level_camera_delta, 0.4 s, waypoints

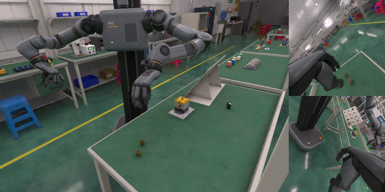R -523 328 800, -13 96 -23, 99 15 7, 36, tips 17 10 114, 27 82 115, 6 44 74, -13 40 67. L -24 312 550, -5 97 -24, 59 22 77, 33, tips 17 -20 124, 26 -70 125, 6 -70 125, -13 -40 66. Base. Camera 1163, -2 46 89, 100 5 0

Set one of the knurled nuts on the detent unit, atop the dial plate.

R500500501501500499499t500501499i500500500m500500499r500500500 L488553441507469503495t500496499i500503500m500502499r500500499 B499500500
